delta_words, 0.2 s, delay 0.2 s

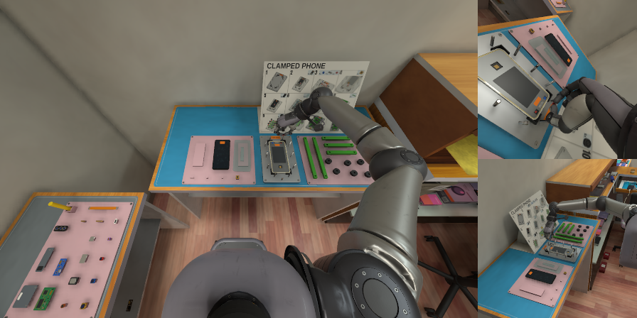R 186 531 438, 7 100 -1, -99 7 8, 0, tips 14 28 90, 16 46 92, 5 36 59, -8 34 53. Base. Head 0 59. Camera 603, 0 86 51, 100 0 0

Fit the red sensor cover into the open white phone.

R right 5 down 42 away 3 tipaway 0 close 1t500502499i500498499m500500501r500500501 B500500500
